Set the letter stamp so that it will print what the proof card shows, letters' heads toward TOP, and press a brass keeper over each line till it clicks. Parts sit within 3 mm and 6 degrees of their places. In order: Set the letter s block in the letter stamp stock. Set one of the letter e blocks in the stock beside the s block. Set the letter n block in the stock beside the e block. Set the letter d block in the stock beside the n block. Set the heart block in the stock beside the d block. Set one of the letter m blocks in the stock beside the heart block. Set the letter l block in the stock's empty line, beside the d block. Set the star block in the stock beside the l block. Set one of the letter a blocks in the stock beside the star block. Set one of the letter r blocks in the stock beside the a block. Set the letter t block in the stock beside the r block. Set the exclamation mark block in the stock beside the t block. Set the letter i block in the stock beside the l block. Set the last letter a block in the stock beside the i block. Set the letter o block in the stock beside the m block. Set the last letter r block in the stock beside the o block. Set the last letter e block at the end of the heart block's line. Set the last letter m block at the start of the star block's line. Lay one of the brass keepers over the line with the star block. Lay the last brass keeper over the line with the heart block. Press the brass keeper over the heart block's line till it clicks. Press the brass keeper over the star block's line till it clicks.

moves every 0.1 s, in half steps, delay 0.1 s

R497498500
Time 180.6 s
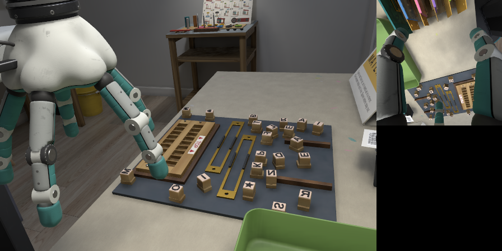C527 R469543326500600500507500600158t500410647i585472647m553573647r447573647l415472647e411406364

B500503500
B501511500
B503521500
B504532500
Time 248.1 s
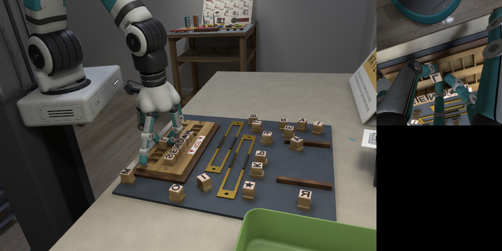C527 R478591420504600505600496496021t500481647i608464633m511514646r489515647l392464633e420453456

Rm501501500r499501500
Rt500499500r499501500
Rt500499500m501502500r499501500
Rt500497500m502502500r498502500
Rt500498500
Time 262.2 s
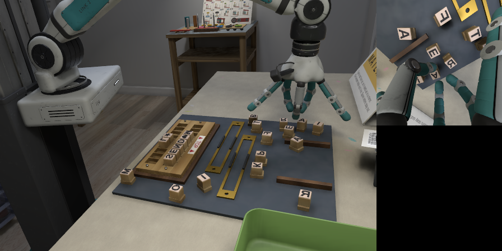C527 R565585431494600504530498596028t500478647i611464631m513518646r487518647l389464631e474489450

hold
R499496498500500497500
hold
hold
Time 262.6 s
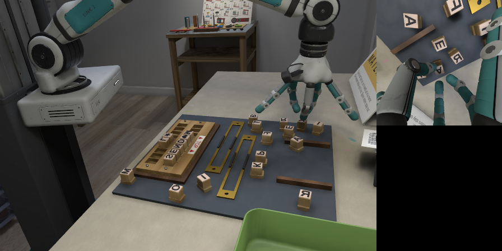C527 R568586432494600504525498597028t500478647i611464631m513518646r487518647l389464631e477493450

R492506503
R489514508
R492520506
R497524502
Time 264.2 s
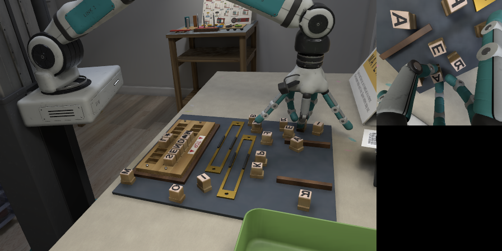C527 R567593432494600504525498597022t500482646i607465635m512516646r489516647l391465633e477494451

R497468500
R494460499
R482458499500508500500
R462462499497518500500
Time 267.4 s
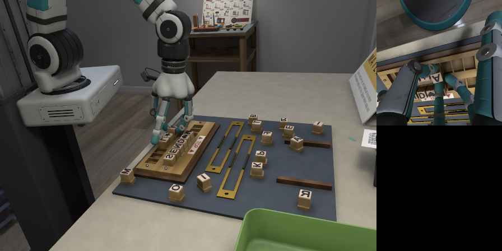C527 R483589432487599496599513498022t500482646i606465635m512516646r488516647l392465633e425454459

R490508493513500480500
R490510493515500479500i504499497l499500499
R494506495510500487500t500501500i501500499r500499499
R498500497504500495500t500499500i500500501r500500499l499500500
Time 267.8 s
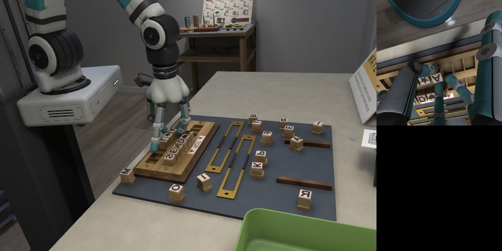C527 R482591431500600505600500498022t500482646i606465635m512516646r488516647l392465633e421453458

Rm501501500r499501500
Rt500499500i501500499
Rt500498500m501502500r499501500l500499500
Rm501501500r499501500l502500502
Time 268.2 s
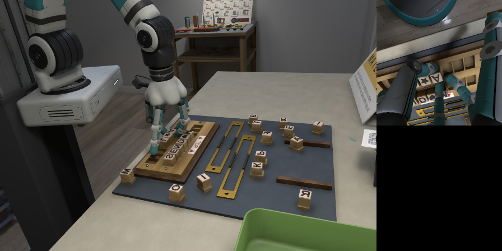C527 R482591431502600506600498498024t500481647i605466636m512516646r488516647l392465633e420453458

Ri502499499l499500499
Rt500499500i504498497l497499497
Ri504499497
hold
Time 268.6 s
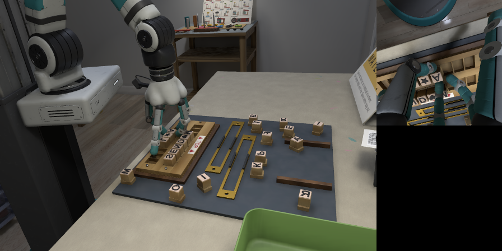C527 R482591431502600506600498498027t500479647i609464633m513517646r487517647l393465634e420453458

hold
R497492500
R497484500
R499476498i502499498
R503470500500502500500i503499497
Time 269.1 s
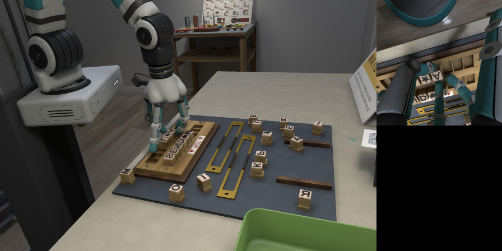C527 R482589431502600506600498498027t500478647i610465632m513517646r487517647l392465634e419452459

R518474501500510500500l496499496
R538480501500522500500i503499497
R567488503500538500500i503499497
R592494506502552499500
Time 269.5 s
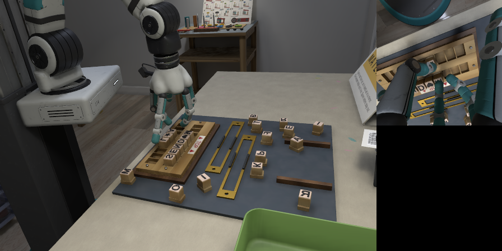C527 R488584431503600505599498486027t500478647i610464632m513517646r487517647l392465634e418452460

R613498508502564499500
R624498510502570499500i503499497
R630498511500572500500
R632498509499574498500
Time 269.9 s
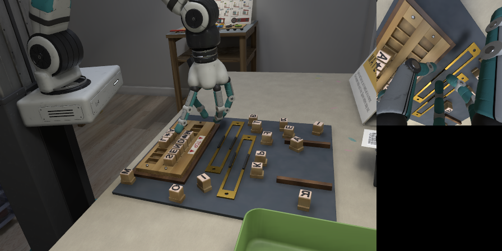C527 R513583433505600504581498442027t500478647i611464631m513517646r487517647l392465634e432456457

R629500509500574497500
R626500509500574497500
R618502507500568497500
R603506508500558497500
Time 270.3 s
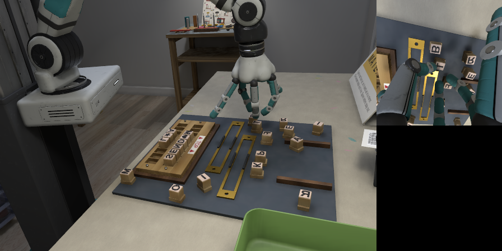C527 R541584435506600500538498408027t500478647i611464631m513517646r487517647l392465634e451466455

R576510506500544497500
R550510503500530497500
R523504501499514498500
R504500499499504498500
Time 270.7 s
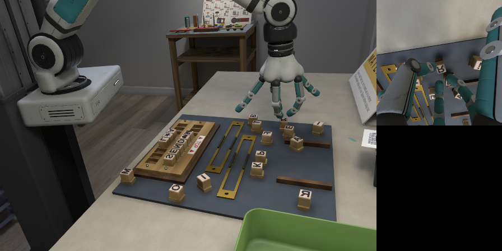C527 R556586436506600499510498400027t500478647i611464631m513517646r487517647l392465634e463475455

hold
hold
R506508495
R512516493
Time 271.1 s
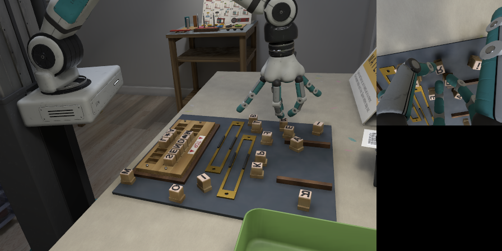C527 R557586436507600498509498400027t500478647i611464631m513517646r487517647l392465634e464476455

R506522495
R500522497
R497520500
R497514500t500502500i502499498m499499500r501498500l495499495
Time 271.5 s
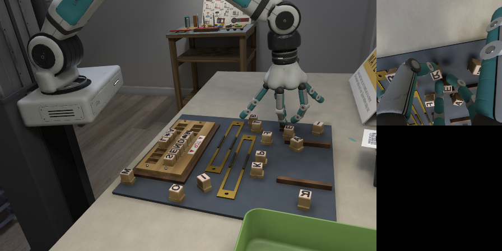C527 R558591435506600498509498400027t500478647i611464631m513517646r487517647l392465634e467479454

R499506498t500505500m497497500r503496500
R499502498
Rt500501499i501500499m499499499r501499499
Ri499500500r501499499l497499497
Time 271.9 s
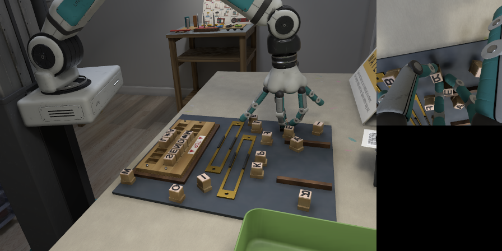C527 R558593435507600498509498400021t500482647i612463630m511515646r489515647l392465633e467480454

Ri499500501m501501500
Rt500502500
Ri501500499l497499498
hold
